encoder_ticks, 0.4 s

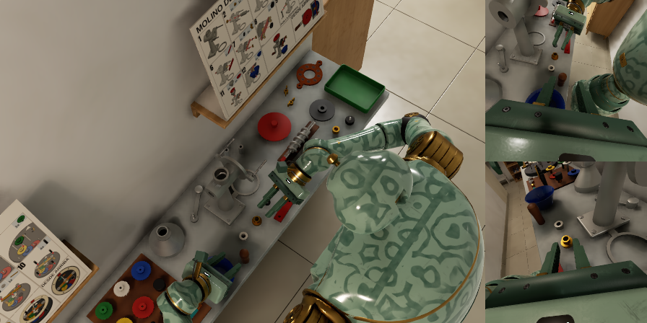R joints 32 41 -51 122 -130 49 -36, 406 -20 839, 23 83 -50, 96 -26 0, 26. L joints 34 74 -34 129 -84 65 -75, 367 183 934, 0 -80 -61, -100 0 0, 40. Torso joints 268. Base. Camera -12 465 2315, 34 -34 -88, -79 -61 -7
2409,2516,1467,3437,568,2609,1635,26,2432,2893,1657,3513,1095,2792,1199,40,268,0,0,2048

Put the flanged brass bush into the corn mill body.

2420,2450,1439,3382,524,2608,1641,26,2432,2893,1657,3513,1095,2792,1199,40,268,0,0,2048
